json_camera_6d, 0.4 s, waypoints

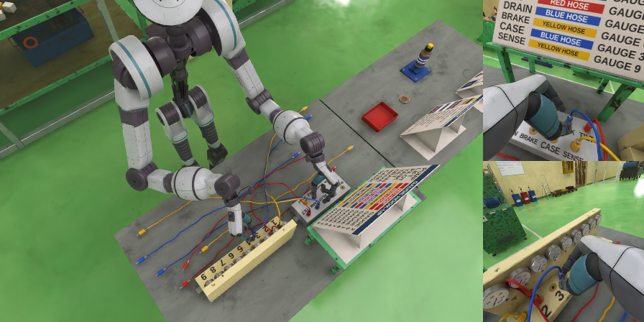R 46 308 1495, 58 52 63, -36 85 -37, 0, tips 17 45 153, 24 74 156, 9 56 78. L 352 164 1593, -26 88 40, -93 -34 14, 14, tips 21 -34 153, 23 -82 155, 9 -54 93. Base. Camera 1580, 0 -48 -88
{"right": {"position": [0.046, 0.308, 1.495], "rotation": [0.733, 0.011, -0.680, -0.360, 0.855, -0.374], "gripper": 0.000, "thumb": [0.017, 0.045, 0.153], "index": [0.024, 0.074, 0.156], "middle": [0.009, 0.056, 0.078]}, "left": {"position": [0.352, 0.164, 1.593], "rotation": [-0.260, 0.339, -0.904, -0.931, -0.336, 0.142], "gripper": 0.014, "thumb": [0.021, -0.034, 0.153], "index": [0.023, -0.082, 0.155], "middle": [0.009, -0.054, 0.093]}, "base": [0.000, 0.000, 0.000]}

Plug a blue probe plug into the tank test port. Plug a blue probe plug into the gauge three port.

{"right": {"position": [0.080, 0.321, 1.510], "rotation": [0.736, 0.129, -0.665, -0.436, 0.842, -0.319], "gripper": 0.000, "thumb": [0.020, 0.060, 0.149], "index": [0.026, 0.058, 0.151], "middle": [0.009, 0.056, 0.078]}, "left": {"position": [0.353, 0.164, 1.593], "rotation": [-0.259, 0.339, -0.904, -0.931, -0.336, 0.141], "gripper": 0.014, "thumb": [0.021, -0.033, 0.153], "index": [0.023, -0.082, 0.155], "middle": [0.009, -0.054, 0.092]}, "base": [0.000, 0.000, 0.000]}
